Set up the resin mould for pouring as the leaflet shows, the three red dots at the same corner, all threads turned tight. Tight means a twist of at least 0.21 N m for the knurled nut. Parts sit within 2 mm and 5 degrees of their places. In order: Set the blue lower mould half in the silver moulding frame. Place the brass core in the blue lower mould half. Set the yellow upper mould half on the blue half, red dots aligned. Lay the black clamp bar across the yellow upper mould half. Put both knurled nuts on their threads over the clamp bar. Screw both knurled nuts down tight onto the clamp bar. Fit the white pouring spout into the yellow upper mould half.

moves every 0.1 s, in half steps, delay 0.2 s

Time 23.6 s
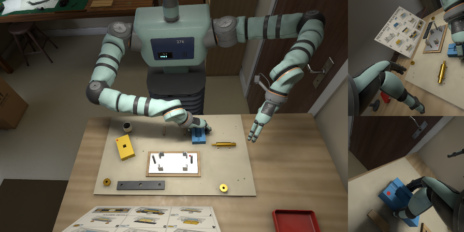C554 R513694366500600500600500503050t513508605i520571605m506570605e419642382 L561660347500600500552500586081t513510603i520411604m505410605e615614428

R498460501
R496434498
R491416495500504500500
R483426485500524500500
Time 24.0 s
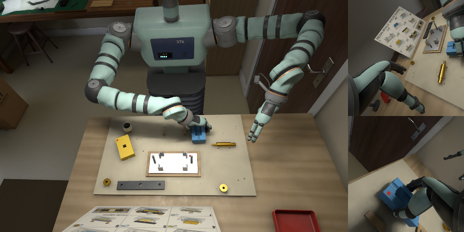C554 R512689366500600500600500503050t513508605i520571605m506570605e419640381 L561660347500600500552500586081t513510603i520411604m505410605e615614428

R477450474500546500500
R472466464500556500500
R466472460500558500500e482448509
R465476459500560500500
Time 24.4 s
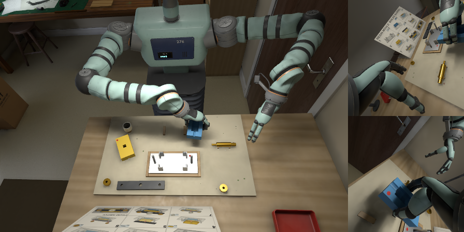C554 R509676362500600500599500485050t513508605i520571605m506570605e415628382 L561660347500600500552500586081t513510603i520411604m505410605e615613428

R465476459500560500500
R465476459498560501500
R464476457498560501500
R465476459498560501500
